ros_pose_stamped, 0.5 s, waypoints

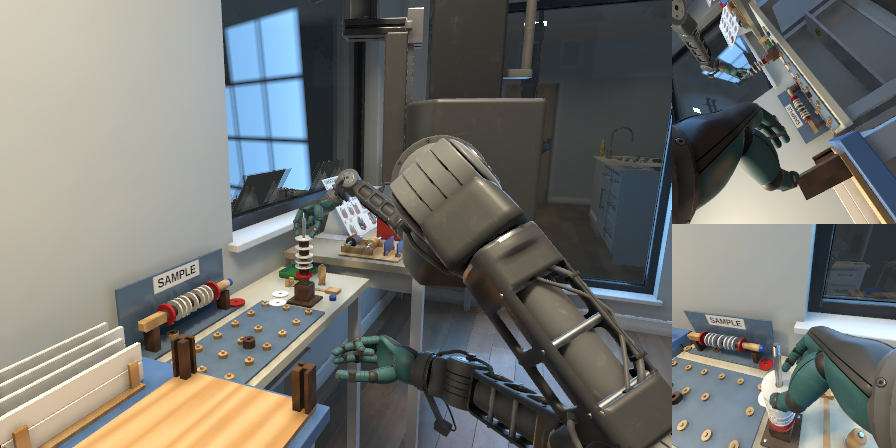R 389 -574 220, 16 54 -83, 96 -27 2, 24, tips 15 20 124, 15 72 126, 6 45 62, -10 43 55. L 188 42 129, 97 23 -2, -23 97 -1, 45, tips 15 -17 124, 24 -77 126, 7 -77 125, -10 -40 66. Base. Camera 90 781 557, 14 -97 -22, -99 -15 0
right_pose: {position: {x: 0.3895, y: -0.5742, z: 0.2195}, orientation: {x: -0.759, y: -0.580, z: -0.239, w: 0.172}}
right_gripper: {position: 0.0236}
right_thumb: {thumb_x: 0.0151, thumb_y: 0.0203, thumb_z: 0.1242}
right_index: {index_x: 0.0148, index_y: 0.0724, index_z: 0.1255}
right_middle: {middle_x: 0.0064, middle_y: 0.0454, middle_z: 0.0623}
right_ring: {ring_x: -0.0099, ring_y: 0.0430, ring_z: 0.0554}
left_pose: {position: {x: 0.1880, y: 0.0418, z: 0.1286}, orientation: {x: -0.084, y: 0.709, z: 0.077, w: 0.696}}
left_gripper: {position: 0.0455}
left_thumb: {thumb_x: 0.0154, thumb_y: -0.0166, thumb_z: 0.1241}
left_index: {index_x: 0.0236, index_y: -0.0769, index_z: 0.1258}
left_middle: {middle_x: 0.0065, middle_y: -0.0772, middle_z: 0.1254}
left_ring: {ring_x: -0.0101, ring_y: -0.0401, ring_z: 0.0659}
base: {forward: 0.0000, left: 0.0000, turn_left: 0.000}

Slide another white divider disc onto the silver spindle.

right_pose: {position: {x: 0.3864, y: -0.5807, z: 0.2275}, orientation: {x: -0.759, y: -0.580, z: -0.239, w: 0.172}}
right_gripper: {position: 0.0322}
right_thumb: {thumb_x: 0.0150, thumb_y: 0.0141, thumb_z: 0.1241}
right_index: {index_x: 0.0151, index_y: 0.0796, index_z: 0.1254}
right_middle: {middle_x: 0.0065, middle_y: 0.0432, middle_z: 0.0735}
right_ring: {ring_x: -0.0098, ring_y: 0.0401, ring_z: 0.0651}
left_pose: {position: {x: 0.1878, y: 0.0410, z: 0.1290}, orientation: {x: -0.083, y: 0.709, z: 0.080, w: 0.695}}
left_gripper: {position: 0.0461}
left_thumb: {thumb_x: 0.0154, thumb_y: -0.0168, thumb_z: 0.1241}
left_index: {index_x: 0.0237, index_y: -0.0769, index_z: 0.1258}
left_middle: {middle_x: 0.0066, middle_y: -0.0770, middle_z: 0.1254}
left_ring: {ring_x: -0.0099, ring_y: -0.0401, ring_z: 0.0662}
base: {forward: -0.0001, left: -0.0003, turn_left: 0.000}
